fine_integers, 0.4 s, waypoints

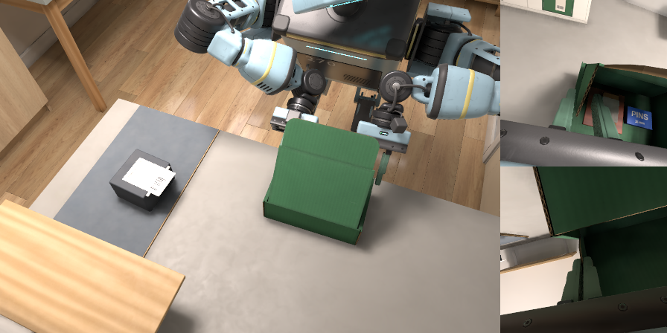R 520 -29 124, 95 2 -31, -1 100 2, 2. L 515 183 145, 71 5 -70, 8 -100 2, 24. Base. Camera 1071 152 941, -51 -25 -83, -38 92 -5
52030,-2931,12390,74,18831,280,240,51516,18271,14537,-28804,-1279,-12072,2421,0,0,0

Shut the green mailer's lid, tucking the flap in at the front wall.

52008,-2943,12341,100,18805,286,0,49975,18366,16225,-29136,-710,-11041,2419,-3,2,1
